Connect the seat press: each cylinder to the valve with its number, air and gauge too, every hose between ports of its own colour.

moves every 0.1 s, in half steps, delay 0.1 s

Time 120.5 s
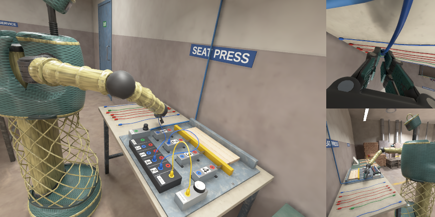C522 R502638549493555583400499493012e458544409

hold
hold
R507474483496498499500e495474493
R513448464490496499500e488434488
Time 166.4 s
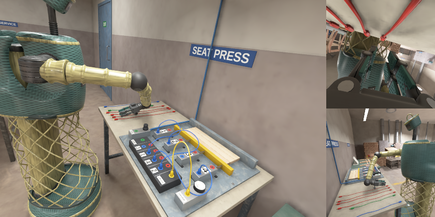C522 R425648557417526450552500415028e465560491

R475526490
R483520493
R484516496
R488510496
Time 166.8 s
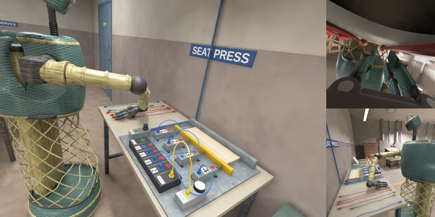C522 R419655555417525450551500414028e465565489

R494504497
hold
hold
R500502500500500498490
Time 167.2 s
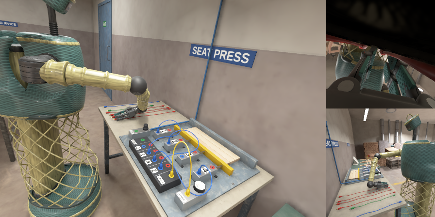C522 R418656554417525451551500414028e465566489

R500502500500500498490
R500502500500500500473
hold
hold
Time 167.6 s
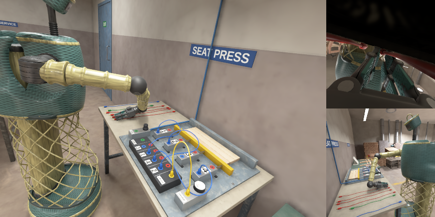C522 R418656554417525451551500414014e465565489

hold
R500488498500500498500
R500466498501500496500
R502440500503502494500e507448479
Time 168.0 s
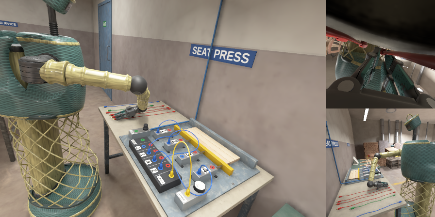C522 R418654554417526451551500414014e465564489

R502422500505502493500e509434469
R504418499506504489500
R502418498506506489500e505422466
R504414499508506487500e502418460
